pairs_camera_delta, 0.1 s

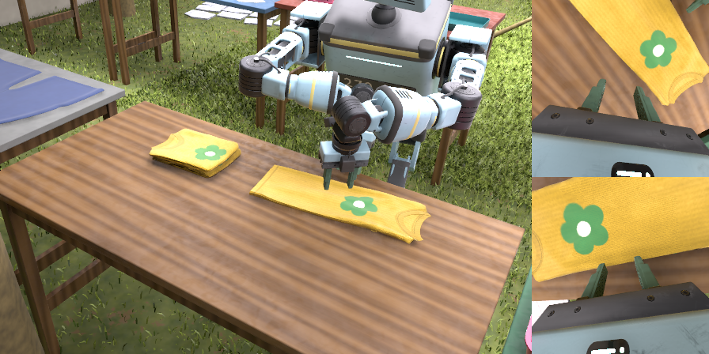R 240 -27 1544, -13 94 33, -90 -25 35, 49. L 181 16 1327, -4 73 68, 99 -6 13, 50. Base. Camera 881, 3 -84 -54

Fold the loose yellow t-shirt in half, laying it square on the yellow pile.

R: position x=+0 y=+7 z=+3 rotation rx=+0.0 ry=+0.0 rz=-0.1 | L: position x=-4 y=+11 z=+21 rotation rx=+0.5 ry=+5.7 rz=+4.0
